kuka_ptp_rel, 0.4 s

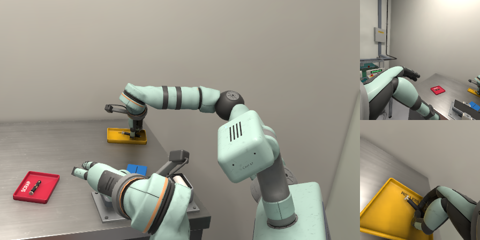R joints 137 84 -111 82 -145 125 -115, 609 -474 912, 0 0 -100, 0 -100 0, 2, tips 14 28 90, 15 47 92, 5 36 62. L joints 71 96 19 103 144 -91 93, 458 266 1199, 12 -83 -54, -98 -3 -18, 81, tips 13 10 103, 18 -89 104, 3 -89 105. Torso joints 67. Base. Camera 251 972 1641, 14 -91 -40, -97 -20 12

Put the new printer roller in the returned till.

R: PTP_REL {A1 1.36, A2 -0.10, A3 -0.54, A4 -0.56, A5 -0.34, A6 1.02, A7 -1.42}
R: GRIP(0.2)
R: SET_thumb({thumb_x 0.0, thumb_y 1.9, thumb_z -0.1})
R: SET_index({index_x 0.1, index_y -2.2, index_z -0.2})
R: SET_middle({middle_x 0.1, middle_y 0.0, middle_z -4.4})
L: PTP_REL {A1 -0.05, A2 -0.02, A3 0.11, A4 0.01, A5 0.01, A6 -0.05, A7 0.04}
